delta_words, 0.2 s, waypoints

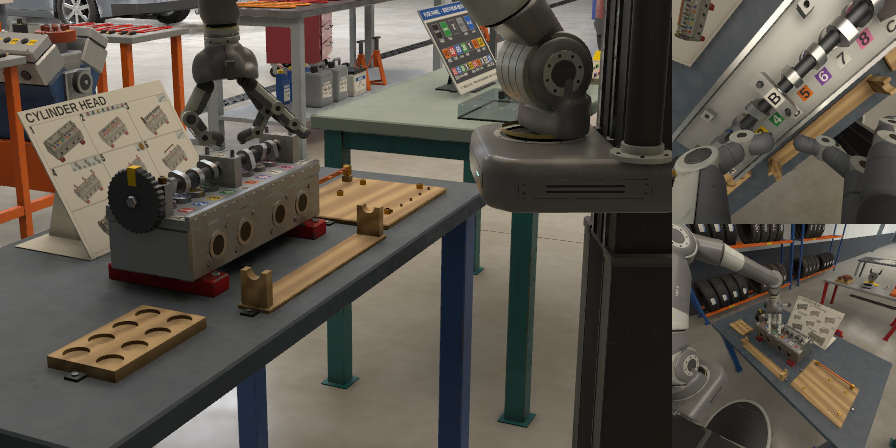R -189 391 1816, 4 100 1, 96 -4 27, 22, tips 0 -24 157, 30 122 160, 0 22 160, -30 124 158. Base. Camera 614, 0 29 96, 100 1 0

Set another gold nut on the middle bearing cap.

R right 45 down 10 away 42 ccw 18 tipright 1 open 1t500500500i500504497m500500500r500501499 B500500500
